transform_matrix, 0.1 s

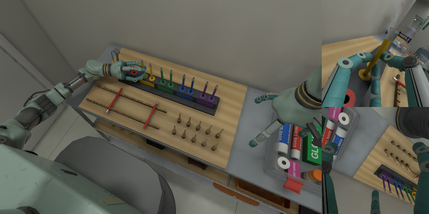R 460 -348 1092, 0 0 -100, -13 99 0, 142, tips 0 -82 147, 71 41 147, -71 41 147. L 593 173 913, 42 -91 -2, -45 -22 86, 17, tips 0 18 147, 12 -8 147, -16 -8 147. Base. Camera 161 -168 1565, 40 24 -89, 45 -89 -4
right matrix: -0.992 -0.128 0.000 0.460 -0.128 0.992 0.001 -0.348 0.000 0.001 -1.000 1.092; gripper: 0.142; thumb: 0.000 -0.082 0.147; index: 0.071 0.041 0.147; middle: -0.071 0.041 0.147
left matrix: 0.789 -0.451 0.417 0.593 0.354 -0.222 -0.909 0.173 0.503 0.864 -0.016 0.913; gripper: 0.017; thumb: 0.000 0.018 0.147; index: 0.012 -0.008 0.147; middle: -0.016 -0.008 0.147
base: 0.000 0.000 0.000

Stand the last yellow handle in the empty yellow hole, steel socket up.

right matrix: -0.992 -0.128 0.000 0.460 -0.128 0.992 0.002 -0.348 0.000 0.002 -1.000 1.092
left matrix: 0.796 -0.443 0.413 0.585 0.344 -0.231 -0.910 0.185 0.498 0.866 -0.031 0.927; gripper: 0.027; thumb: 0.000 0.024 0.147; index: 0.019 -0.011 0.147; middle: -0.021 -0.012 0.147
